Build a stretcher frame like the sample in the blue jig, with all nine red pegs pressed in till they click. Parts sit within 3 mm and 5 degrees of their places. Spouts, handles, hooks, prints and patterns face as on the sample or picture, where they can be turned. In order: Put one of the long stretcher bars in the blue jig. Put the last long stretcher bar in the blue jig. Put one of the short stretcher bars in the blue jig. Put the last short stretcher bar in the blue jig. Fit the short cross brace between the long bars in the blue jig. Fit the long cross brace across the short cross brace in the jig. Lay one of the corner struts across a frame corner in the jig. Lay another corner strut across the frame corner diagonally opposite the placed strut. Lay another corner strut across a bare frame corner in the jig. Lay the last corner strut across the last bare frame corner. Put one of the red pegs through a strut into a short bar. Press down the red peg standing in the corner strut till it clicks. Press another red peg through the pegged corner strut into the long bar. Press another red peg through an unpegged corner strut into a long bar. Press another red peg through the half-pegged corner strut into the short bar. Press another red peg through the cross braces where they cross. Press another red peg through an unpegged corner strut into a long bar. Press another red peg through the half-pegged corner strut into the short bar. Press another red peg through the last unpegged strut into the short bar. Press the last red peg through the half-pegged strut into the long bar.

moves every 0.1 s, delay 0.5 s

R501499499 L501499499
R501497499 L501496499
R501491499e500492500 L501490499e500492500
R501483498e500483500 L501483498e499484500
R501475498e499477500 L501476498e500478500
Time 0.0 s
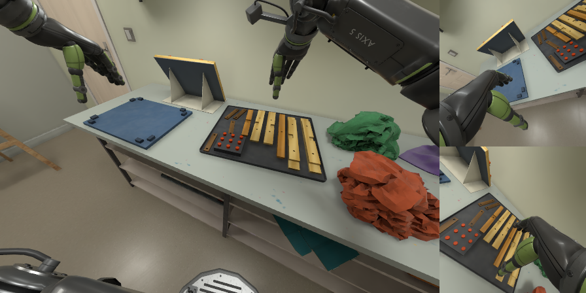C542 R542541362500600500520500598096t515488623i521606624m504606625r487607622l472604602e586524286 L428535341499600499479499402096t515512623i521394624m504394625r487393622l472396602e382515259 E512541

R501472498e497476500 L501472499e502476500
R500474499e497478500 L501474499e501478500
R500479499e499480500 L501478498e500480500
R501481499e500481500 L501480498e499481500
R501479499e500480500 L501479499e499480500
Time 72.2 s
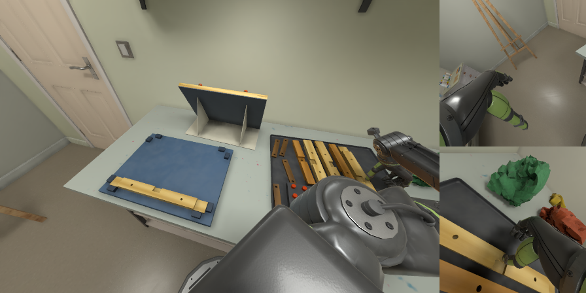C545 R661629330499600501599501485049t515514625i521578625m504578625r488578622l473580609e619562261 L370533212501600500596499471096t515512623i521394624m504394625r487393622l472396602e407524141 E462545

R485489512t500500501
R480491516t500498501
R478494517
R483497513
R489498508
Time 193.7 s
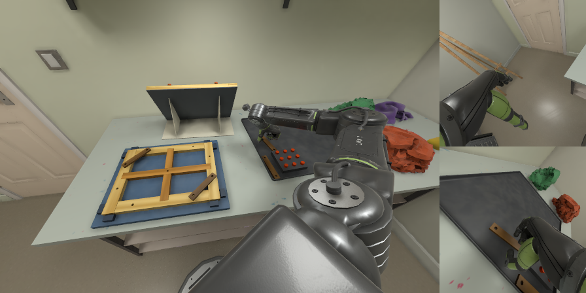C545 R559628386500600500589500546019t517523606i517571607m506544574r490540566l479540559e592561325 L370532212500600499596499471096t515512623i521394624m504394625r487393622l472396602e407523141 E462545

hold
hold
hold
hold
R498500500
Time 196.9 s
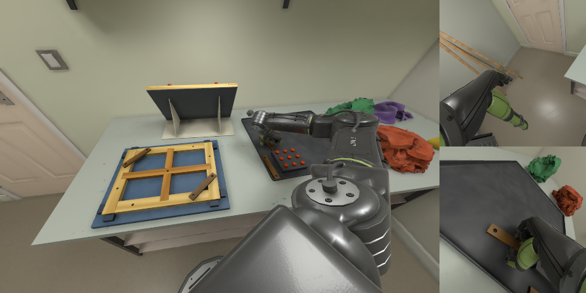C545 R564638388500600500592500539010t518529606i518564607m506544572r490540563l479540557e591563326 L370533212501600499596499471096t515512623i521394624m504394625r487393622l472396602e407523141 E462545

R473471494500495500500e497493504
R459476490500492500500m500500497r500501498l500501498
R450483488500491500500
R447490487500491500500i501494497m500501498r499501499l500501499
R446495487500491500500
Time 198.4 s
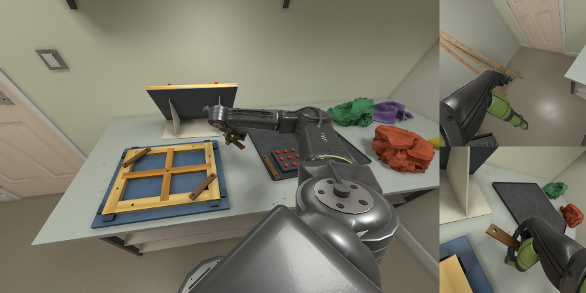C545 R514621375500600500576500565010t518529607i518564608m506545563r490542556l478542551e568569338 L370533212501600499596499471096t515512623i521394624m504394625r487393622l472396602e408523141 E462545

R475503494500495500500
R483503495
R490504497500498501500
R495504498
R500504500
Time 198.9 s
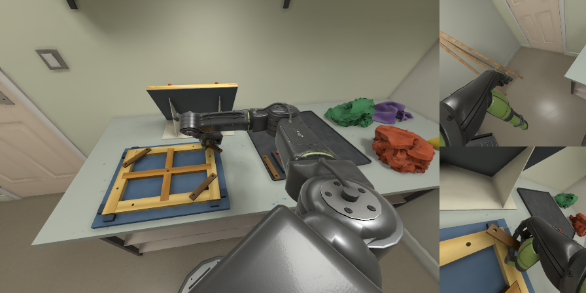C545 R488622368500600500564500577010t518529607i518564608m506545563r490542556l478542551e548567343 L370533212501600499596499471096t515512623i521394624m504394625r487393622l472396602e408523141 E462545

R501502500
hold
hold
hold
hold
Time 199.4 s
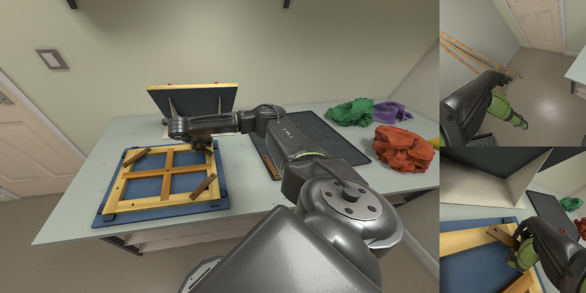C545 R479624366500600500560500580010t518529607i518564608m506545563r490542556l478542551e540568343 L370533212501600499596499471096t515512623i521394624m504394625r487393622l472396602e408523141 E462545

R502499500
R503499500
hold
hold
hold
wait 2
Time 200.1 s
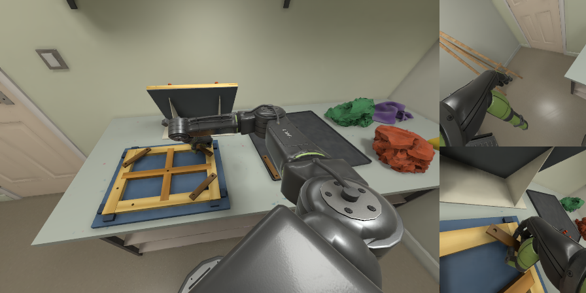C545 R479625366500600500560500580010t518529607i518564608m506545563r490542556l478542551e540569343 L370533212501600499596499471096t515512623i521394624m504394625r487393622l472396602e408523141 E462545

hold
R501503501500499499500
R501507502
R501508501
R501506500
R501504500
R501503500
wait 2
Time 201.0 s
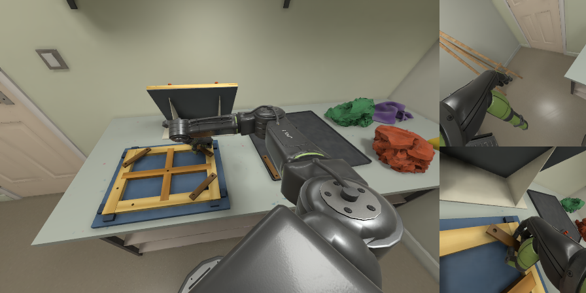C545 R479627367501600500559500581010t518529607i518564608m506545563r490542556l478542551e540569343 L370533212501600499596499471096t515512623i521394624m504394625r487393622l472396602e408523141 E462545

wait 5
R501501500t500502499i501497499
Rt499500500i500499500
Rt500498500i500502500
R501500500t499495500i499504500
R501499500t499493501i499507500m500499503r500499502l500499501
R501497500t499495500i499507500m500499507r500497503l500500503
R502492501t500499500i499507500m500498507r500499506l500499504
R502486501500499500500t500497499i499509500m500500506r500499504
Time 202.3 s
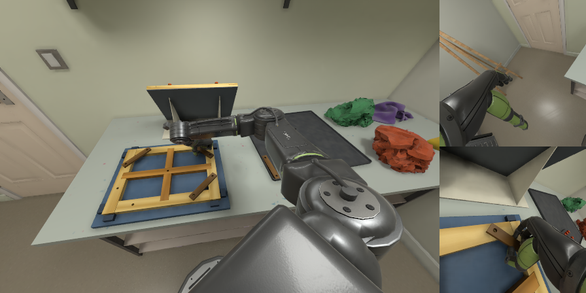C545 R479629367501600500559500581010t518529607i518564608m506545563r490542556l478542551e540570343 L370533212501600499596499471096t515512623i521394624m504394625r487393622l472396602e408523141 E462545

R505481499500496500500t498489507i498515511m500500505r500500503l501498505
R509479497500492500500t498485513i499512513r500500502l501498503
R514483496500486500500r500500502l501499503
R518488495500482500500t498494506i500503504m500500501r500500502e532489499
R521493494500481500500t500498502r500500502e536489497
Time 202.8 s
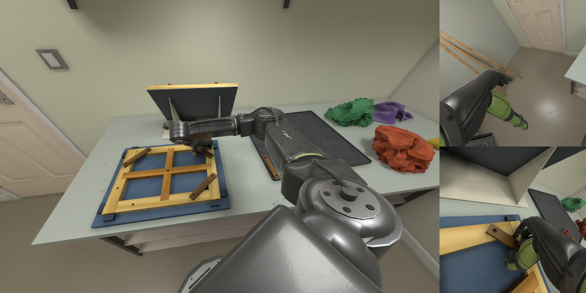C545 R479628367501600500559500581020t517522607i517571607m506543569r490540560l478541554e540570343 L370533212501600499596499471096t515512623i521394624m504394625r487393622l472396602e408523141 E462545

R520494494500481501500r500500502l500500501e536490495
R520495494499481500500
R520496494499481500500
R520498494500481500500
R520499494500481500500
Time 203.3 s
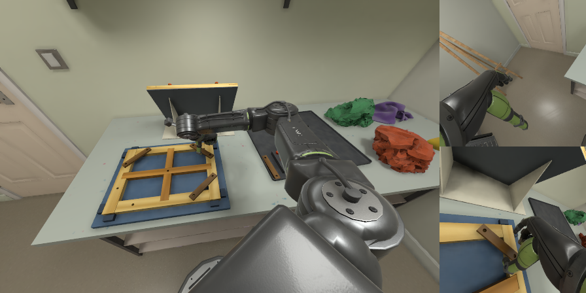C545 R484620365501600500542499591042t514507619i515586621m506543574r490540564l479539559e550565343 L370533212501600499596499471096t515512623i521394624m504394625r487393622l472396602e408523141 E462545

R519499494500480500500
R519499494500480500500
R520500494500481500500
R520499494499481500500
R519499494499481500500
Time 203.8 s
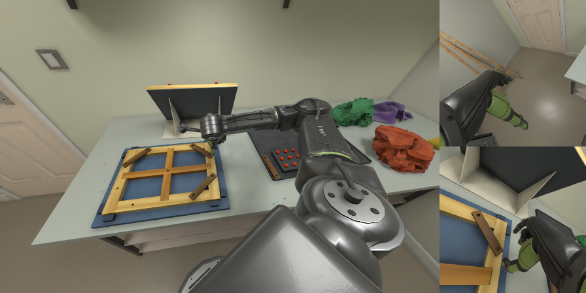C545 R495618362501600500508500600044t515507620i515588621m506543574r490540566l479539560e569561339 L370532212501600499596499471096t515512623i521394624m504394625r487393622l472396602e408523141 E462545

R519499494500481500500
R519500495500481500500
R519500494499481500500
R519500494500481500500
R519499495500480500500
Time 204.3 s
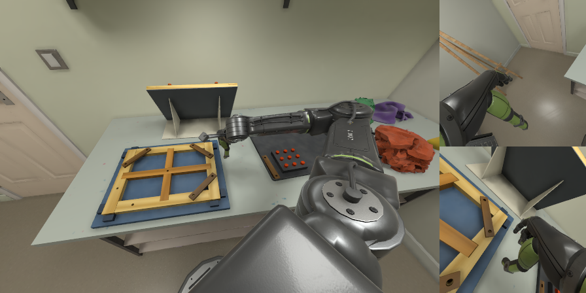C545 R505618359501600500472500596044t515507620i515588621m506543574r490540566l479539560e588558329 L370532212501600499596499471096t515512623i521394624m504394625r487393622l472396602e408523141 E462545

R520500494499480500500
R520500494499481500500
R519500495500481500500
R518499495500480500500e510497483
R519500495500480500500
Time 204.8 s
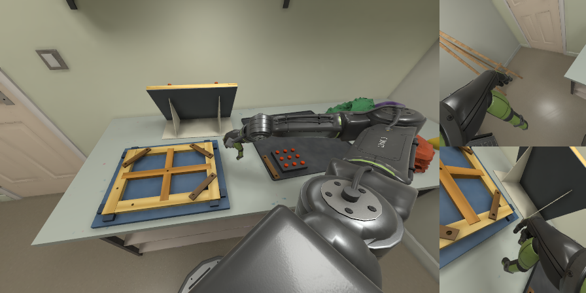C545 R515618356501600501440500580044t515507620i515588621m506543574r490540566l479539560e602554315 L370532212501600499596499471096t515512623i521394624m504394625r487393622l472396602e407523141 E462545

R519500494500480500500
R519500494499480500500
R518500494499480500500
R518500494500480500500
R518501494500480499500
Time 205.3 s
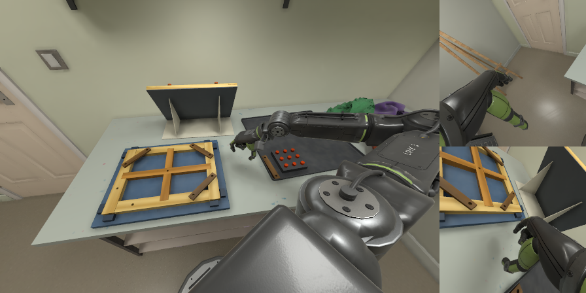C545 R525618353500600500416500554044t515507620i515588621m506543574r490540566l479539560e609551304 L370532212501600500596499471096t515512623i521394624m504394625r487393622l472396602e407523141 E462545

R518504495500480499500
R518507495500481500500
R517509495500482500500
R515510495499484500500
R512510496499487499500
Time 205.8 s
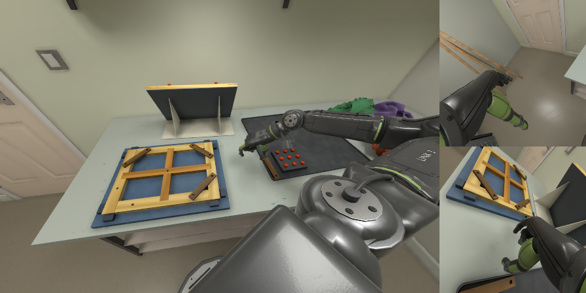C545 R535618349499600500402499521044t515507620i515588621m506543574r490540566l479539560e613550298 L370532212500600499596499471096t515512623i521394624m504394625r487393622l472396602e407523141 E462545

R509508497500490499500
R506505498500492500500
R505504499500494500500
hold
R501501500500499499500
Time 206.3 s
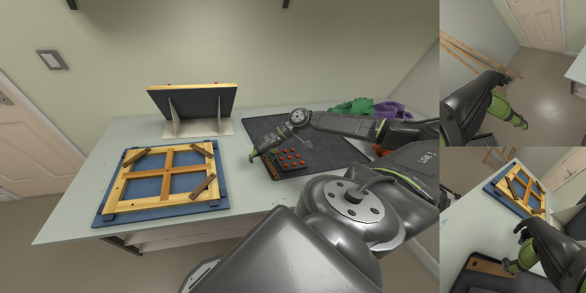C545 R544621346499600500401499488044t515507620i515588621m506543574r490540566l479539560e613551298 L370532212500600500596499471096t515512623i521394624m504394625r487393622l472396602e407523141 E462545

hold
R500500500500499500500
hold
hold
hold
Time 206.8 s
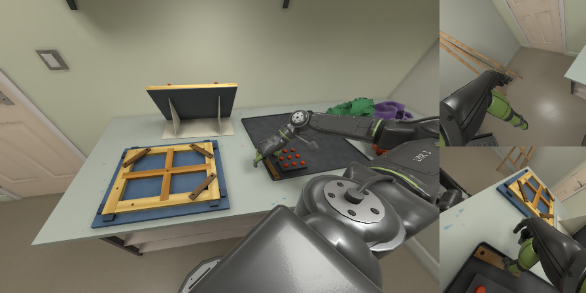C545 R548625345500600500403500475044t515507620i515588621m506543574r490540566l479539560e612551299 L370532212500600500596499471096t515512623i521394624m504394625r487393622l472396602e407523141 E462545

hold
R498499501
hold
R498500501
hold
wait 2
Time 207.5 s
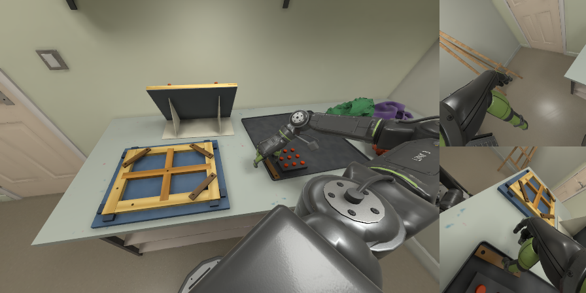C545 R548625345500600500404500474044t515507620i515588621m506543574r490540566l479539560e612551299 L370532212500600499596499471096t515512623i521394624m504394625r487393622l472396602e407523141 E462545

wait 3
R499504501
R499509501
R498513501
R499515501
R499513501
R499509502
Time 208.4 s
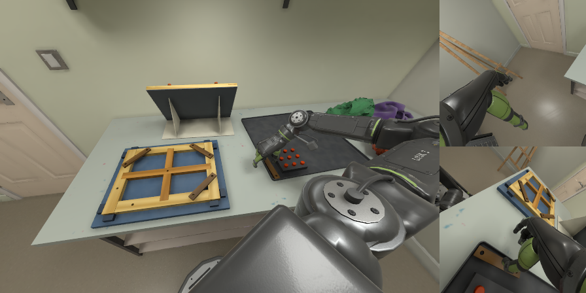C545 R548625345500600500404500474044t515507620i515588621m506543574r490540566l479539560e612551299 L370532212500600499596499471096t515512623i521394624m504394625r487393622l472396602e407523141 E462545

R499504506
R499504511
R498504517
R497504520
R498503521t497499501
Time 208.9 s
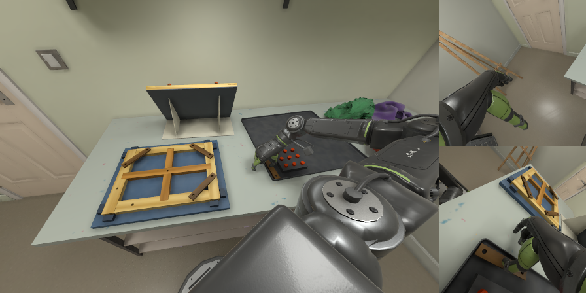C545 R547631346500600500403500474044t515506620i515588621m506543574r490540566l479539560e611552302 L370532212500600500596499471096t515512623i521394624m504394625r487393622l472396602e407523141 E462545

R498503521499500501500
R498504521t496499501
R498504521t495499500
R498504521
R498504522
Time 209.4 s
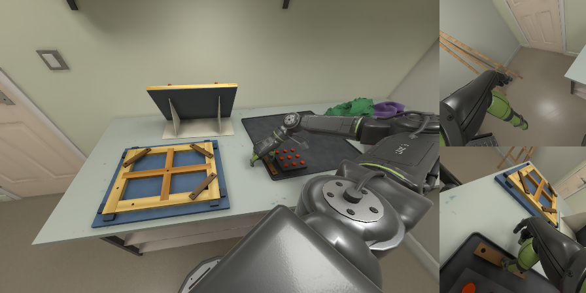C545 R547632353501600500403501474043t518507620i515588621m506543574r490540566l479539560e608553307 L370533212501600500596499471096t515512623i521394624m504394625r487393622l472396602e407523141 E462545

R498504522t496500500
R498504521
R498504521
R498504521t496499500
R497504521
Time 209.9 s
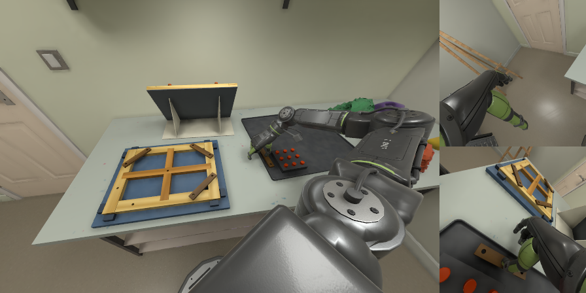C545 R545632363501600500403501474044t516506620i515588621m506543574r490540566l479539560e603555314 L370533212501600500596499471096t515512623i521394624m504394625r487393622l472396602e407523141 E462545

R497504521t497500500
R498503520
R499503520t497501500e484501514
R503503519
R508503516t498501500
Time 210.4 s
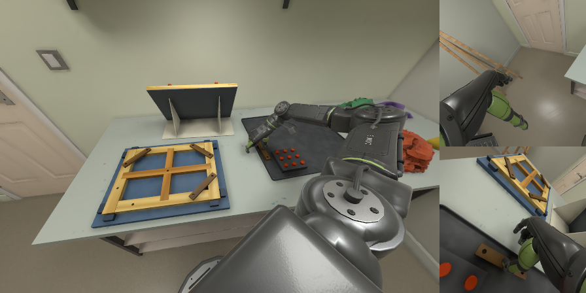C545 R544632374501600500403501474044t514506620i515588621m506543574r490540566l479539560e597556321 L370532212500600500596499471096t515512623i521394624m504394625r487393622l472396602e407523141 E462545

R514503511t499501500
R518503507
R518503505
R515502503
R510497502
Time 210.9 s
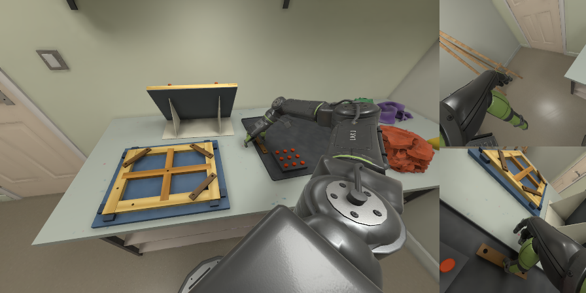C545 R544632384501600500403501474043t513508619i515588621m506543574r490540566l479539560e589558328 L370533212501600500596499471096t515512623i521394624m504394625r487393622l472396602e407523141 E462545

R507491501t502499499i500495494
R513489504t503508490i501488486
R523490506t503510487i501489487
R523494505t502508490i501491493
R516496504t502507495i500498498
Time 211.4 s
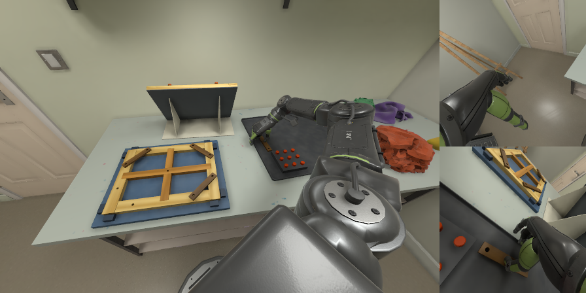C545 R551632387500600500403500474040t512511619i515588621m506543574r490540566l479539560e588559329 L370533212501600500596499471096t515512623i521394624m504394625r487393622l472396602e407523141 E462545

R507498502t501498500i501496500
Rt501500500i501495499m500500498r500501499l500500499
Rt500502500i500497500m500500501r500501500l501500500
Rt500500499m500500501
Rt500503499i500498500m500501500r500500499l500500499
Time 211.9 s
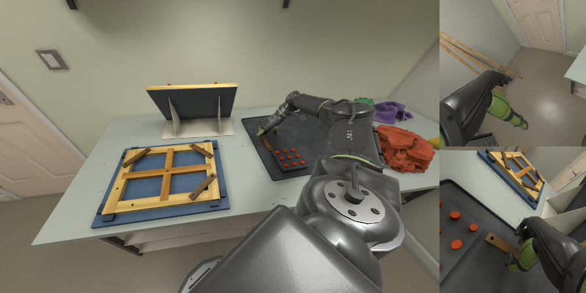C545 R560628389500600500403500474024t516519607i516574608m506543574r490540566l479539560e587558329 L370532212500600499596499471096t515512623i521394624m504394625r487393622l472396602e407523141 E462545

R500499500t500501500i500499500m500501500r500499500l499500500
Rt500504499i500497499m500500498r500500499l500500499
Rt501501500i500502500m500500501r500500501l500500501
hold
Rt500500501m500500501
hold
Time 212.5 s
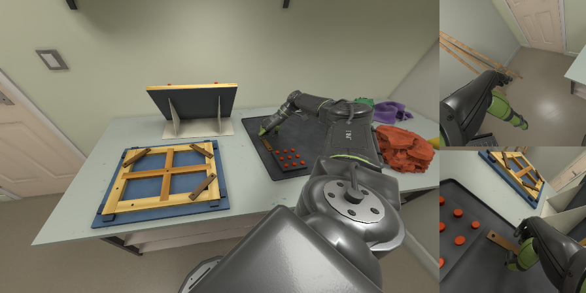C545 R561628389500600500403500474021t517521606i517570607m506544574r490541565l479539559e587559329 L370532212500600499596499471096t515512623i521394624m504394625r487393622l472396602e407523141 E462545

R499500500
R498504501
R497509502
R497516504
R496521505
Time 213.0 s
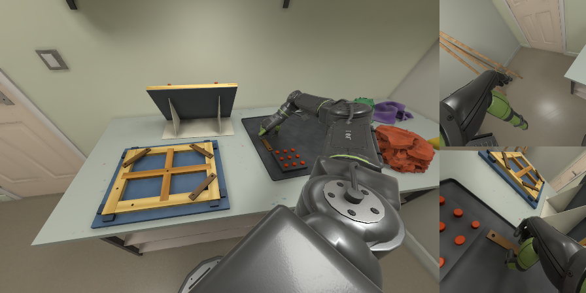C545 R562628389500600500403500474018t517524606i517570607m506544574r490540566l478539560e587559329 L370532212500600499596499471096t515512623i521394624m504394625r487393622l472396602e407523141 E462545

R496517503
R498510501t500505500i500495501
R500504500
R501502499t501505500
R501502499i501495501
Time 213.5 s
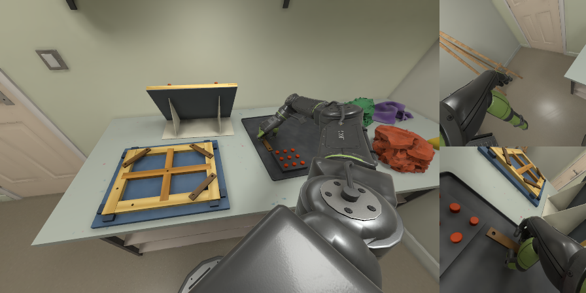C545 R560633391500600500403500474018t517524607i517570607m506544574r490540566l478539560e584561331 L370532212500600499596499471096t515512623i521394624m504394625r487393622l472396602e407523141 E462545

hold
Rt500498499i500499499
Rt500501498i500498498m500500497r500500498l501500498
Rt500503498i500497498r500500497
Rm500500497l501500497
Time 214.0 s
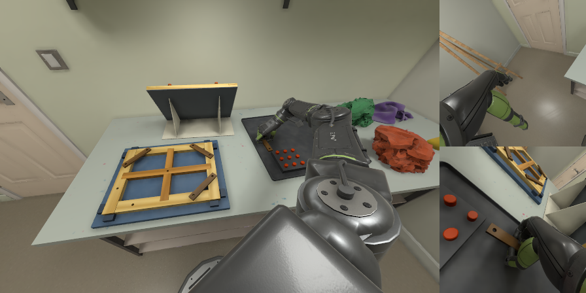C545 R560637392499600500403499474011t517529607i517566608m506544574r490540566l478539560e581564333 L370533212501600500596499471096t515512623i521394624m504394625r487393622l472396602e407523141 E462545

Rt500504499i500495499m500500497r500500497
Ri501495499m500500497r500500497l501500497
R501500499i501494499m500500497r500500497
R501495499m500500497r500500497l500500498
R500488499m500500497r500500497l500500498
R494477497
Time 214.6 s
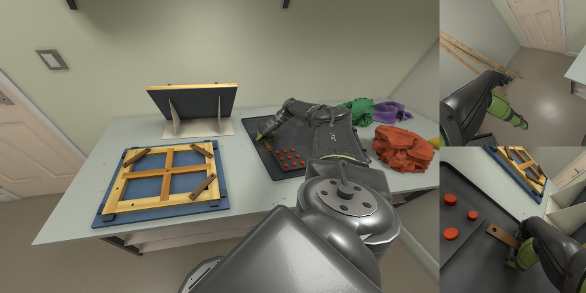C545 R560638391499600500403499474010t517529606i518564606m506544571r490540563l479539558e580564333 L370533212501600499596499471096t515512623i521394624m504394625r487393622l472396602e407523141 E462545

R486470492500498500500m500500497r500501498l500501498
R472472484500496500500
R458478478500495500500
R451484474500494500500m500501499r499501499l500501499
R450488473500493500500
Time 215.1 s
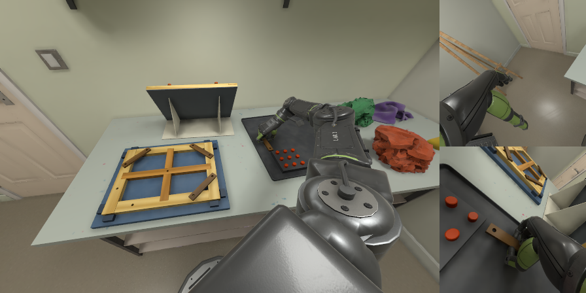C545 R560635391500600500403500474010t517529606i518564608m506544567r491540559l479539554e582563332 L370532212500600499596499471096t515512623i521394624m504394625r487393622l472396602e407523140 E462545

R449494472500493500500
R448497472500494501500r500502499l500501499
R449499472499494501500e491498508
R450499473499493501500e486497511
R449499473500493500500
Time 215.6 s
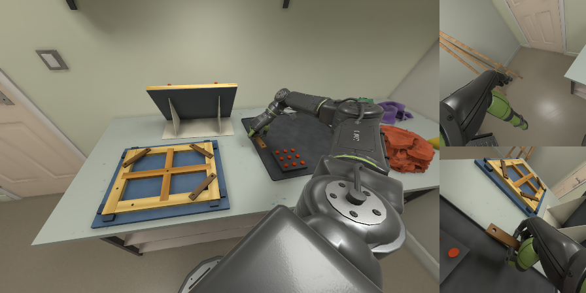C545 R543623382500600500406500467010t517529606i518564608m506544564r490541557l479541552e590557327 L370532212500600499596499471096t515512623i521394624m504394625r487393622l472396602e407523141 E462545

R449500472500493500500
R449499472500494501500
R450499472500494501500
R450499472500494500500e470500515
R449499473500493500500e464497516
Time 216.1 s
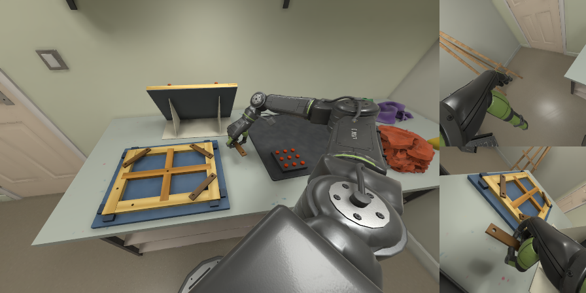C545 R517622368500600500410500456010t517529606i518564608m506545563r490543556l478542551e587556329 L370533212500600499596499471096t515512623i521394624m504394625r487393622l472396602e407523141 E462545

R449499473500493501500e463499514
R450500472500493501500e461502512
R450499472500494501500e456500511
R450499473500494500500
R451499473500494500500
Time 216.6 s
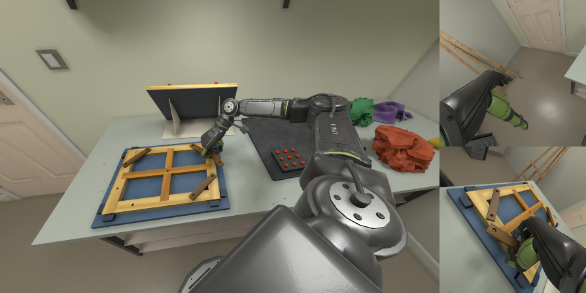C545 R490622352501600500416501445010t517529606i518564608m506545563r490543556l478542551e573557337 L370533212501600499596499471096t515512623i521394624m504394625r487393622l472396602e407523141 E462545

R451499472500493501500
R451499472500493501500e448501499
R450499472500494501500e447500495
R450499473500494501500e447502491
R452500473500494501500
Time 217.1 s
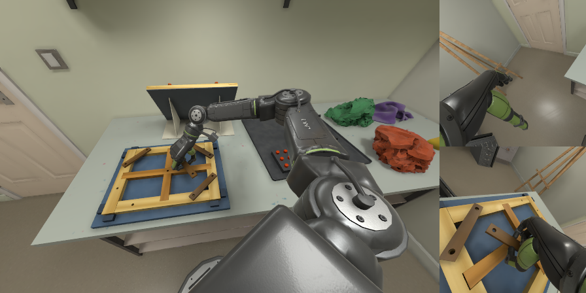C545 R463621338501600500424501435010t517529606i518564608m506545563r490543556l478542551e551556344 L370532212501600499596499471096t515512623i521394624m504394625r487393622l472396602e408523141 E462545

R455502474500494500500
R459501476500494501500
R467502481500495501500
R475501486501497501500e470503484
R484502490501498501500e478501488
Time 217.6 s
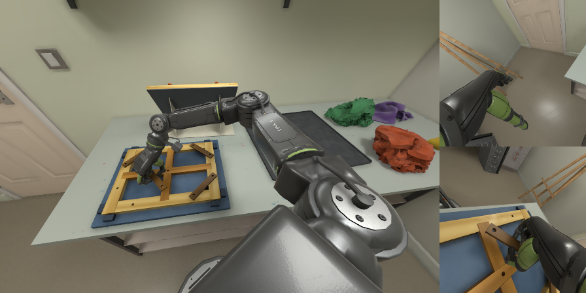C545 R436621323500600500432500426010t517529606i518564608m506545563r490543556l478542551e523557342 L370532212501600499596499471096t515512623i521394624m504394625r487393622l472396602e408523141 E462545

R490503493e487501492
R496505497500499500500
R499502499
R501501500
hold
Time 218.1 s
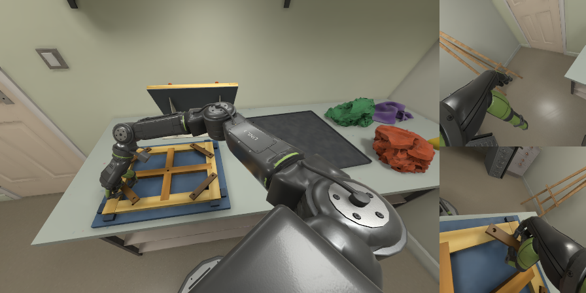C545 R415623312501600500440500420010t517529606i518564608m506545563r490543556l478542551e501562333 L370533212501600499596499471096t515512623i521394624m504394625r487393622l472396602e409523141 E462545

hold
hold
hold
R502498500
R503498500
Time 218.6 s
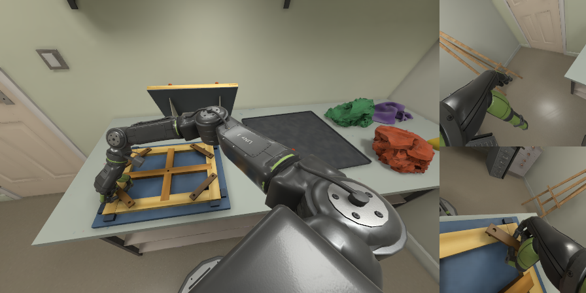C545 R412625310500600500441500419010t517529606i518564608m506545563r490543556l478542551e497563331 L370533212501600499596499471096t515512623i521394624m504394625r487393622l472396602e408523141 E462545

R503498500
hold
hold
hold
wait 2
R502503500499500501500
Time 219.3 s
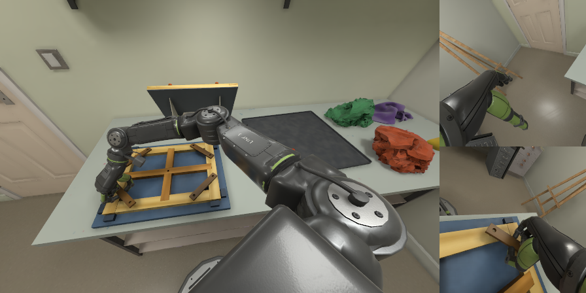C545 R413625310500600500441500419010t517529606i518564608m506545563r490543556l478542551e498563331 L370533212501600499596499471096t515512623i521394624m504394625r487393622l472396602e408523141 E462545

R502508501499500502500
R501508502
R501505501
R501503500
R501503500
R501502500
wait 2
